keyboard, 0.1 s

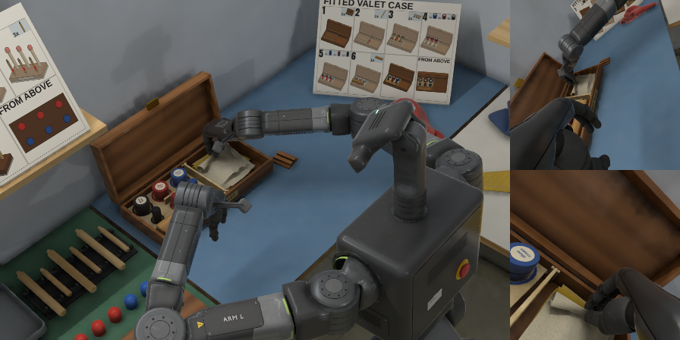R -186 1448 1594, -15 98 15, -72 -21 66, 0, tips 16 39 125, 23 52 126, 6 50 127, -10 43 56, -22 42 51. L -150 1314 1185, 0 100 0, -14 -1 -99, 40, tips 15 -19 124, 24 -74 125, 6 -74 125, -10 -40 66, -21 -39 60. Base. Camera 1496, -3 69 72, 100 5 0

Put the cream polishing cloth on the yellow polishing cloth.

R> thumb -2 -16 6 index 2 11 3 middle 1 13 4 ring 0 -2 3 little 0 -1 2
